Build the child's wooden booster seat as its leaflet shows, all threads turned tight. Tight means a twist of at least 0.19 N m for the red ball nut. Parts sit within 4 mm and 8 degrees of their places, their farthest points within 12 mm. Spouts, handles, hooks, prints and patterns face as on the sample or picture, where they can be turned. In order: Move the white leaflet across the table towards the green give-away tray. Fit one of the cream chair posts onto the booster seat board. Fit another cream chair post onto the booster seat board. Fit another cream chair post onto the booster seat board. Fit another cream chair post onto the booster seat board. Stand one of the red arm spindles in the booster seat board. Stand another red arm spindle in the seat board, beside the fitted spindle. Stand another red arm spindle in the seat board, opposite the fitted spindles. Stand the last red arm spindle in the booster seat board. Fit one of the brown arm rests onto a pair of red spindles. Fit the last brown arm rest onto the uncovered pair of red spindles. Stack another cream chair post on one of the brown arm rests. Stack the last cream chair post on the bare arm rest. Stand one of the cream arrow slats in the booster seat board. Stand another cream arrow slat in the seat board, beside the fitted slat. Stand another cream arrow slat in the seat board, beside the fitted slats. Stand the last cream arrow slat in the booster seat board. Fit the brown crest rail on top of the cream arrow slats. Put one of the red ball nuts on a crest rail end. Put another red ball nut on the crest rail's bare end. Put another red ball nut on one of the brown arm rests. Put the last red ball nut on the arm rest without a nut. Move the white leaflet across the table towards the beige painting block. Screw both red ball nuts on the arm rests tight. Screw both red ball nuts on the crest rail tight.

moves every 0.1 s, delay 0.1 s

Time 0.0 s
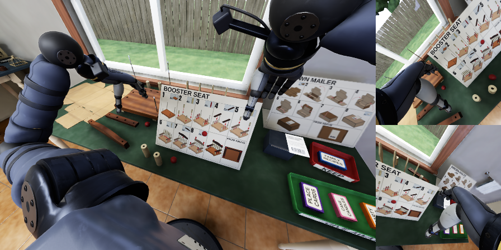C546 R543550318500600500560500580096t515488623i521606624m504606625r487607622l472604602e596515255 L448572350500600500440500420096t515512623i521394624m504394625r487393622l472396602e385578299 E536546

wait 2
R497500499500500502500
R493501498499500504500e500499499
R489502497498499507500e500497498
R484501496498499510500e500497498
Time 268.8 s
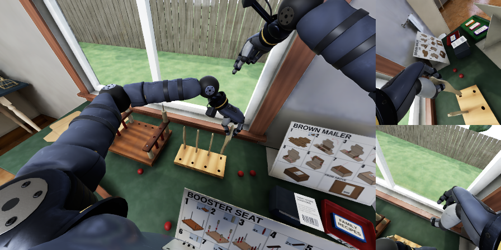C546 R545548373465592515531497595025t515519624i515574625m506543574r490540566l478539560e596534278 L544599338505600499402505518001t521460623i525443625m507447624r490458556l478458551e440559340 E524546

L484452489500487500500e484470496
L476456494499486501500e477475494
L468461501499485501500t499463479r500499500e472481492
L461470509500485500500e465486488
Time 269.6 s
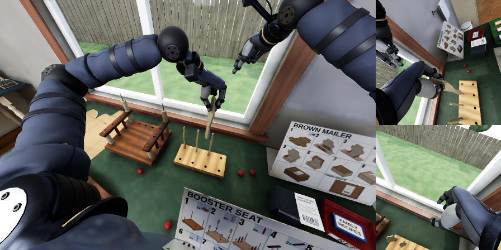C546 R545548373465592515531497595025t515519624i515574625m506543574r490540566l478539560e596533278 L518568340505600501403505476001t519461624i524443625m506447624r490457556l478458551e415543332 E524546

L454495523500489500500
L454495523500489500500
L454495524500489501500e470503477
L454495524500489501500e475502478
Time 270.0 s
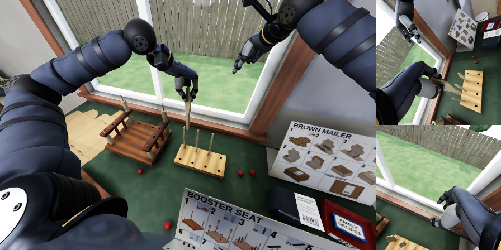C546 R545548373464592515531497595025t515519624i515574625m506543574r490540566l478539560e596533278 L497565350505600502409506459001t519461624i523443625m506446625r490457556l478458551e400546323 E524546

L454495524500488501500e476504478
L454495524500488500500t498463479
L454496523500489500500
L454498524500488501500
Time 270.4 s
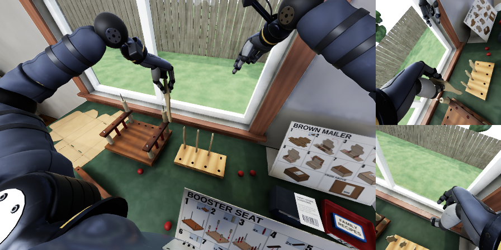C546 R545548373465592515531497595025t515519624i515574625m506543574r490540566l478539560e596533278 L477563361504600503417505444001t519461624i523443625m506446625r490457556l478458551e389547313 E524546

L456501526500487501500
L460510527500486500500t497463479
L465519528500485500500
L475531527500484501500
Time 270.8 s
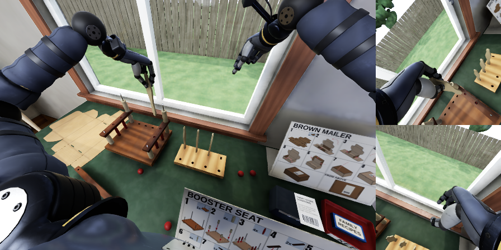C546 R545548373465592515531497595025t515519624i515574625m506543574r490540566l478539560e596534278 L457565373504600503430505429001t518461624i523444625m506446625r490457556l478458551e383550306 E524546

L486540525500484501500
L496546521501486500500
L504548518501488500500
L508549516500488500500
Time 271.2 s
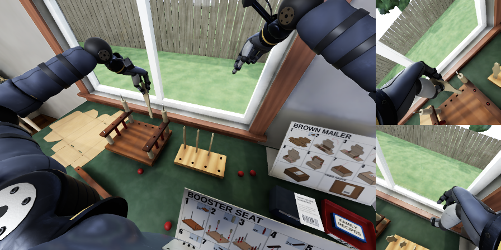C546 R545548373465592515531497595025t515519624i515574625m506543574r490540566l478539560e596533278 L450584385502600504450505413001t517461624i523444625m506446625r490457556l478458551e383553305 E524546

L509549515500488500500
L508547513501490500500t496463478i496520490e509505513
L507543511501492500500e509505512
L504531507501495500500e506504508
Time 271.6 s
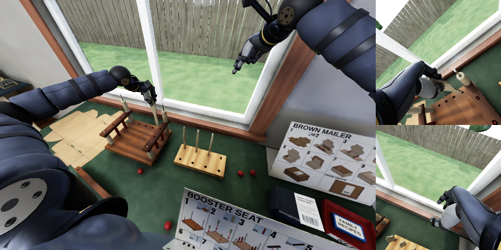C546 R545548373465592515531497595025t515519624i515574625m506543574r490540566l478539560e596534278 L453603390502600504464504407001t517461624i523444625m506446625r490457556l478458551e386555309 E524546

L502521502
L501510500t498464479i496519491m499520488
L500503499
hold
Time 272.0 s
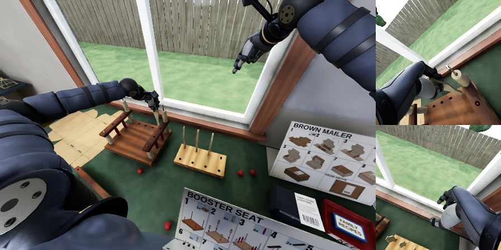C546 R545548373465592515531497595025t515519624i515574625m506543574r490540566l478539560e596533278 L454613392501600505468505405001t514461623i523445624m506444625r490457556l478458551e387556312 E524546

hold
L501499499501500500500t503464480i501520490
L501500497502500501500
L500500497503500501500
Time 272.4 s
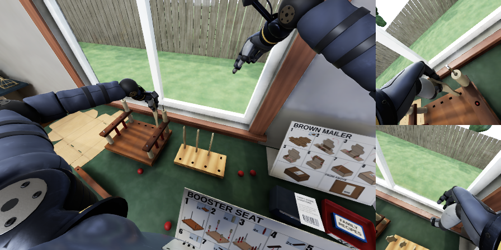C546 R545548373465592515531497595025t515519624i515574625m506543574r490540566l478539560e596533278 L454613392501600505468506405001t511461623i519445624m506444626r490457556l478458551e387556311 E524546

L500500497503500500500i498517492m498522487
L500500497503500500500
L500501498503500501500t507464480i498515492m498523486
L501504498
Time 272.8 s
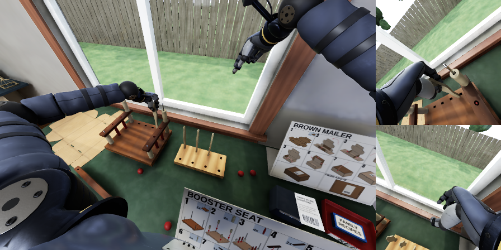C546 R545548373465592515531497595025t515519624i515574625m506543574r490540566l478539560e596533278 L454613391501600510468510406001t508460623i520447624m507443626r490457556l478458551e386556310 E524546

L501506499
L500507500t510465481i495507497m498527484
L500506500t508470483i499498502m498532480
Lt505474486i498503499m498531481
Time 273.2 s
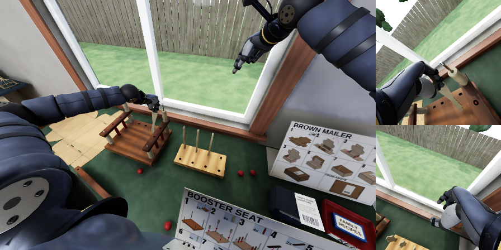C546 R545548373465592515531497595025t515519624i515574625m506543574r490540566l478539560e596533278 L454615391500599511468511406000t512454621i523458619m506440627r490457556l478458551e386557310 E524546

Li498507496m498532480
L500500500
Lt506473485m498531481
Lt510472485m498530481
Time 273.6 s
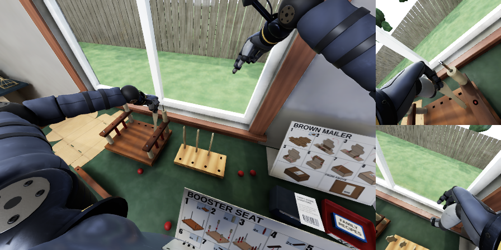C546 R545548373465592515531497595025t515519624i515574625m506543574r490540566l478539560e596533278 L454616391500599511468511406000t508454621i519459619m506439628r490457556l478458551e386557310 E524546

Lt511472485m498533478
Lt506485494i501503498m499518491
Lt499500500i500499500m499500500
Lt499502500i499498500m500499500
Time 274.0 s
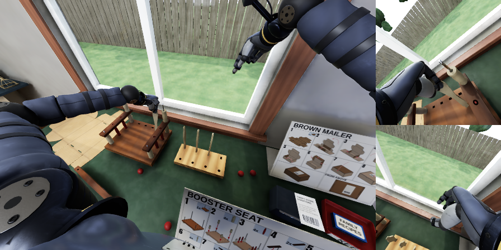C546 R545548373465592515531497595025t515519624i515574625m506543574r490540566l478539560e596533278 L454616391500599511468511406000t509454621i519459619m506439628r490457556l478458551e386557310 E524546

Lt499503500i499498501m501498500
Lt501502500i499498500
Lt502502501i499498501m500500499
L500495500t504504501i500492503m500502498r500501502l500501501
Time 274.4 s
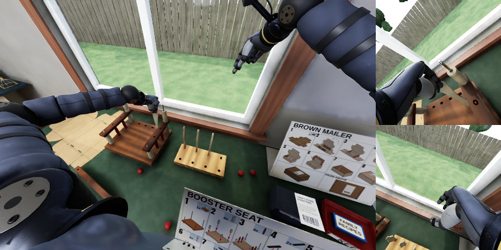C546 R545548373465592515531497595025t515519624i515574625m506543574r490540566l478539560e596533278 L454616391500599511468511406000t507457621i519457619m506436629r490457556l478458551e386557310 E524546

L500488500i500491504m500503498
L500483499i500490503m500504498
L500480499i500491503r500500501l501500501
L500479500m500505498l501500501
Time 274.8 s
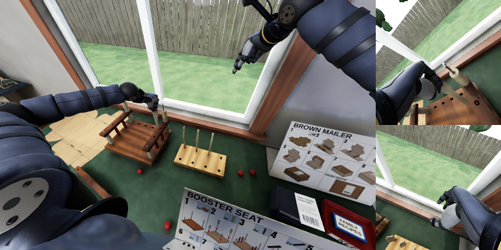C546 R545548373465592515531497595025t515519624i515574625m506543574r490540566l478539560e596533278 L454611391500599511468511406002t509460622i519451621m506435628r490458558l478459552e386556309 E524546

L500479500t506505503i505489505m501506497r500502508l501502507
L500480500t506499501i504490504m500509496
L500483500t505489497i503496502m500513495r500501503l501501503
L500488500t499493497i499501499m500506498r500500498l500500498
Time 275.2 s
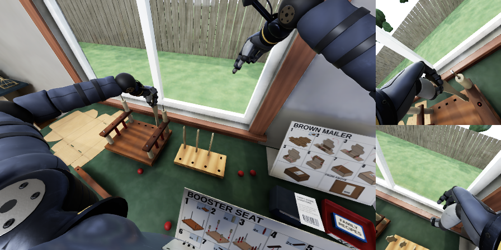C546 R545548373465592515531497595025t515519624i515574625m506543574r490540566l478539560e596533278 L454602391500599511468511406007t515463624i522446624m506436627r490460565l479461558e385555309 E524546

Lt496501499i498503498m500498501r500501497l500500498
Lt495504500i498501499m500496501r500500498l500500498
Lt497506501i498499500m500495501
Lt499506501i499496501m500495500r500498498l500499499
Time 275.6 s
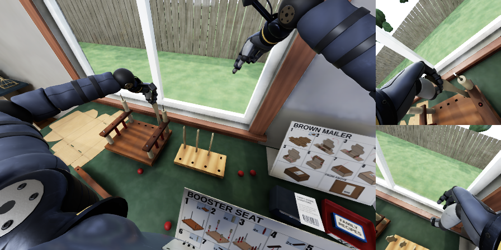C546 R545548373465592515531497595025t515519624i515574625m506543574r490540566l478539560e596533278 L454600391500599511468511406006t512462622i521448622m506434628r490460562l478461556e385555309 E524546

Lt501507501i500492502m500497499r500499500l500499500
Lt502506501i501488502m501500497r500500502l500500502
Lt502505501i503486503m501504497r500501503l501501503
Lt502503500i504486502m501506496r500501503
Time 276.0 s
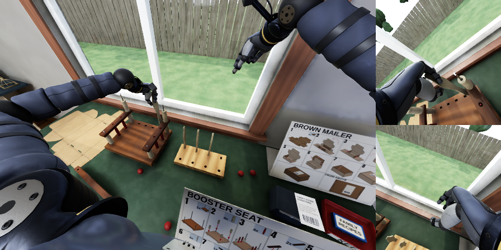C546 R545548373465592515531497595025t515519624i515574625m506543574r490540566l478539560e596533278 L454600391500599511468511406018t513469624i520443623m506428628r490459562l478460556e385555309 E524546

Lt502502500i504486502m501509496r500500502
Li504488501m501509496r500500502l500500502
Li502492501m501508497
Li501497501m500505499
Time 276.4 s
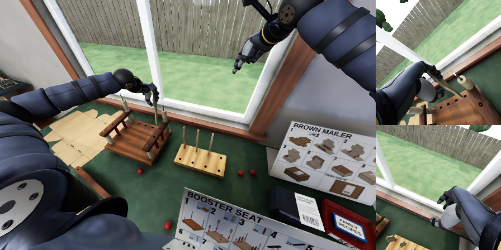C546 R545548373465592515531497595025t515519624i515574625m506543574r490540566l478539560e596533278 L454600391500599511468511406026t515472624i525429625m506433624r490460565l479461558e385555309 E524546

Li499501501r500500501
Li499504500m500501501
Li498505500m500499502
Li498505500m500498502
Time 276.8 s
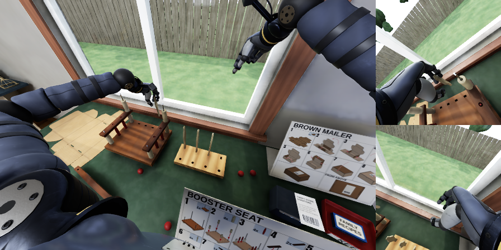C546 R545548373465592515531497595025t515519624i515574625m506543574r490540566l478539560e596533278 L454600391500599511468511406024t515472624i526427626m506438623r490460566l478461560e385555309 E524546

Li498505500m500497502
Li498505499m500497501
Li498506498m500497501
Lm501496501
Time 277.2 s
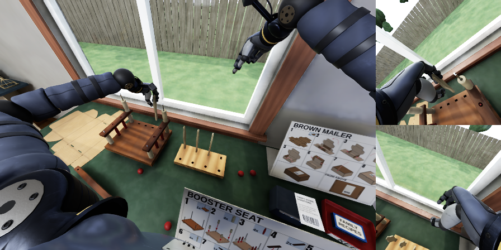C546 R545548373465592515531497595025t515519624i515574625m506543574r490540566l478539560e596533278 L454600391500599511468511406023t515472624i524430626m506437625r490460566l478461560e385555309 E524546

Li499505499m501495502
Li499505499
Lm501494502
Li498506499
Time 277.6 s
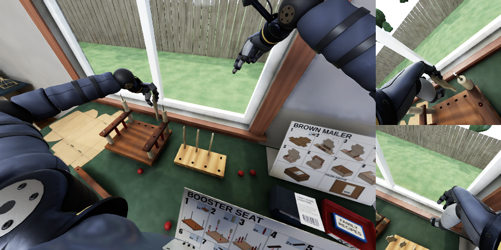C546 R545548373465592515531497595025t515519624i515574625m506543574r490540566l478539560e596533278 L454600391500599511468511406023t515472624i524432626m506436625r490460566l478461560e385555309 E524546

Lm501495501
Lm501495501
hold
hold
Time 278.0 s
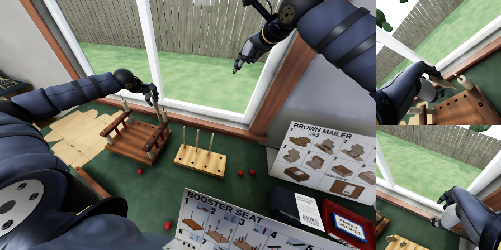C546 R545548373465592515531497595025t515519624i515574625m506543574r490540566l478539560e596533278 L454600391500599511468511406023t515472624i524434626m506434626r490460566l478461560e385555309 E524546

Lm501497500
hold
hold
Lm501499500
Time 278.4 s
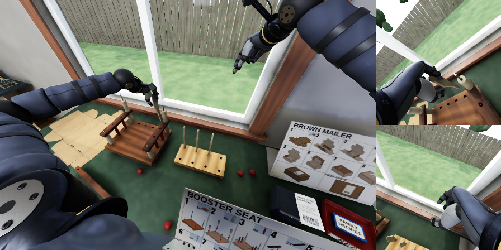C546 R545548373465592515531497595025t515519624i515574625m506543574r490540566l478539560e596533278 L454600391500599511468511406024t515472624i524434625m506432626r490460566l478461560e385555309 E524546

hold
Rt500500501i500501501m500500501 Li499502499
Rt500494501i501508501m499501510 Lm501499500
Rt500483502i502518501m498509530 Lm501500500
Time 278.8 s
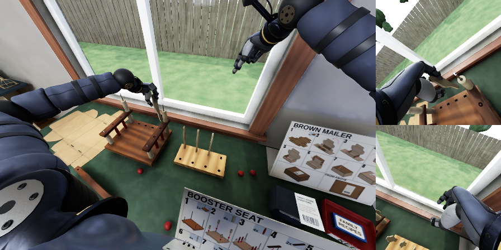C546 R545548373465592515531497595026t515518624i515575626m506543574r490540566l478539560e596533278 L454600391500599511468511406023t515472624i524435625m506433625r490460566l478461560e385555309 E524546

Rt500474500i505523500m498536547
Rt500476498i505522498m498558540
Rt500485497i507514497m502546521 Li499501499
Rm502529502 Li499500500
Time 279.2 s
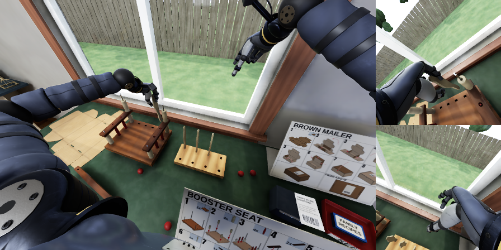C546 R545548373465592515531497595087t515492624i520602625m504586625r490540566l478539560e596533278 L454600391500599511468511406023t515472624i524435625m506433625r490460566l478461560e385555309 E524546

Rm502513499 Lm500501500
Ri501503499
hold
Li499500500
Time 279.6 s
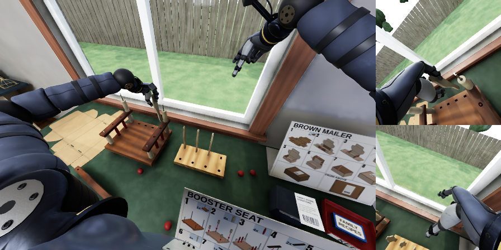C546 R545548373465592515531497595096t515488623i523603625m506605625r490540566l478539560e596533278 L454600391500599511468511406023t515472624i524434625m506433625r490460566l478461560e385555309 E524546

Lm501501500
Li499499500
hold
hold
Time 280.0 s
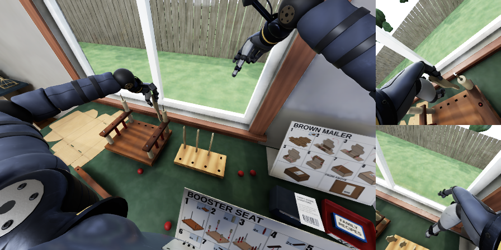C546 R545548373465592515531497595096t515488623i523604625m506606625r490540566l478539560e596533278 L454600391500599511468511406023t515472624i524434625m506433626r490460566l478461560e385555309 E524546

R500501500t500502501i500499500m500499500 L500498500
R497509501501499503500t500514501i500491500m500491500 L501489500500501500500i499499501
R494519502501499507500t500516501i500489500m500488500 L501479500500503500500
R492532504501498511500t501513501i500491500m500488500 L503469501500509501500
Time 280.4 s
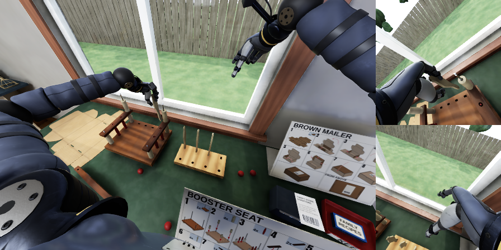C546 R545549373463592515531497595096t514490624i523601626m506604625r490540566l478539560e597535278 L454598391500599511467511406023t515472624i524434625m506433626r490460566l478461560e386554309 E524546

R489542505502497514500i500490499m500488500 L507464504499514502500m501502500
R486548506503497516500i500488500m500488500e511541497 L520472509499517502500
R485549507503497516500t500500498i500489500m500488500 L533483515499518502500m501502499
R485550507503497516500t499506499i500488500m500488500 L539489518499518502500
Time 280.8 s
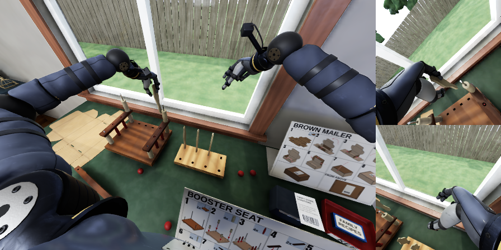C546 R538569376443580516527500596065t516504625i523584625m506585625r490540566l478539560e601555278 L460584394500599510447509416023t515472624i524433626m506434626r490460566l478461560e392552316 E524546

R485551507503497517500t499509499i500488500m500488500 L540492517499519502500e531492527
R485551506503497517500t500510500i500488500m500488500e495546495 L540492511500519502500i499500499e531492524
R484549505503497516500t500511500i500495500m500495500 L539490504500518502500
R481544505503497514500t500511500i500496500m500495500 L537492494500518502500
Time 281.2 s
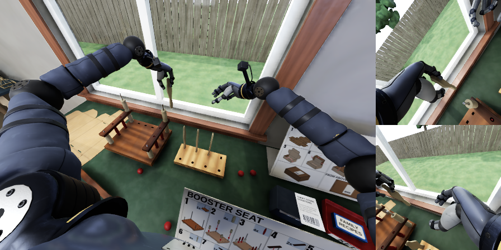C546 R531588378426565516523502597045t515512624i523571625m506572625r490540566l478539560e600570276 L476580399499600509427506432023t515472624i524433626m506434625r490460566l478461560e402549325 E524546

R480540506502498511500t500511500 L535492487500519502500
R482527505501499507500t500501500i500496500m500497500 L534491480499519502500
R485515503t501507499i500494499m500494499r500501498l501501498 L533492474499518502500m501500500
R492506501t500502500i500499500m500499500r500501500l501500500 L530495473500517502500
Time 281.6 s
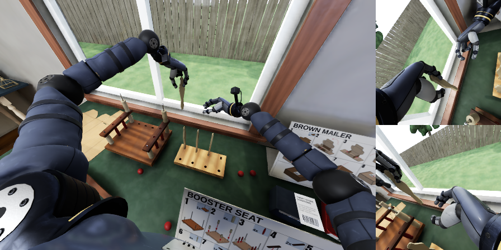C546 R523604381415551515519502598029t515523625i523567625m506568625r490540566l478539560e592585276 L492577394498600508411502455023t515472624i524434625m506435625r490460566l478461560e412549331 E524546

Rt501510498i500497499m500497499r500500499l500500499 L525501476499517502500e513498506
Rt500501500i500503500m500503500r500500501l500500501 L518509482499516502500
L511515489499514501500
Rt499497501 L505518495499511501500i499500501
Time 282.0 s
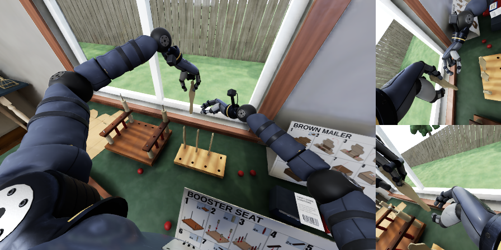C546 R521605381415551515519502598021t516529624i523565625m506566625r490540565l479539559e590586277 L503578384497600508402498482023t515472624i524433625m506434625r490460566l478461560e418549334 E524546

L502515498500507501500
L501508499500504500500
hold
hold
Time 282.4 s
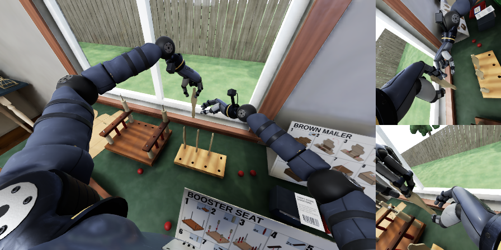C546 R521606381415551515519502598026t515526624i523567625m506567625r490541566l479539560e591586277 L505584383497600508400498492023t515472624i524433626m506434625r490460566l478461560e419551335 E524546

Li500500499
hold
hold
Li499500500m501501500
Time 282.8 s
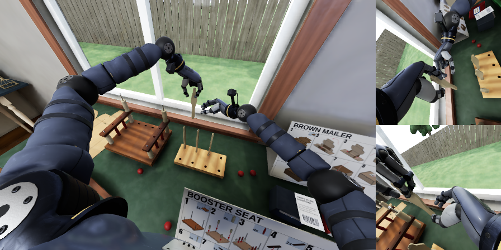C546 R521605381415551515519502598026t515526624i523567625m506567625r490541566l479539560e591586277 L505584383497600508400498492023t515472624i524433625m506434625r490460566l478461560e419551335 E524546

hold
R498501502501498500500
R495503504503495500500
R492504506504493501500
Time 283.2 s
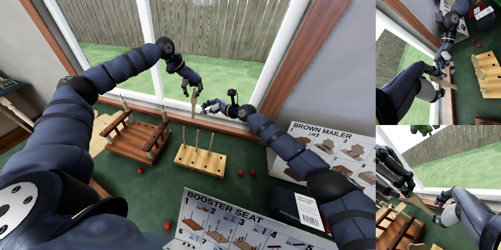C546 R520606382415551514517501599026t515526624i523567625m506567625r490541566l479539560e588587278 L504584383497600508400498492023t515472624i524433625m507434625r490460566l478461560e419551335 E524546

R492505507504492500500
R491505507504492500500
R490505507504492500500 Li498501500
R486508505503495500500e482497508
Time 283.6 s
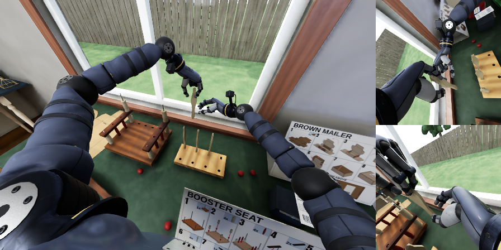C546 R517608384413549508506496600026t515526624i523567625m506567625r490541566l479539560e581589280 L504584383497600508400498492023t515472624i524433625m507434625r490460566l478461560e419551335 E524546

R484509502502498500500e489496505
R486508501e492497503
R489507500e494499503 L500500499
R494503500 Li499500500
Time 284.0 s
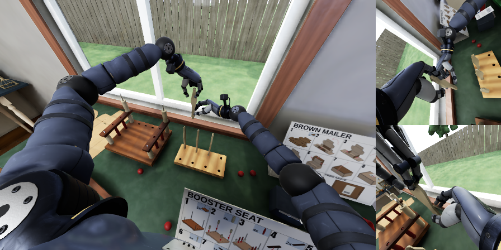C546 R510612386413549505501493600026t515526624i523567625m506567625r490541566l479539560e574588283 L504584383497600508400498492023t515472624i524434625m507434625r490460566l478461560e419551335 E524546

hold
hold
Rt500506500i500496500m500496500
hold
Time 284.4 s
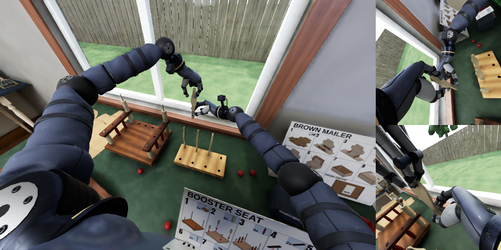C546 R509612386413549505501493600026t515527624i523567625m506567625r490541566l479539560e574588283 L504584383497600508400498492023t515472624i524434626m507434625r490460566l478461560e419551335 E524546

Rm500496500
Rt500505500i500496500m500496500
Rt500504500i500496500m500496500
Rt500504500i500496500m500496500
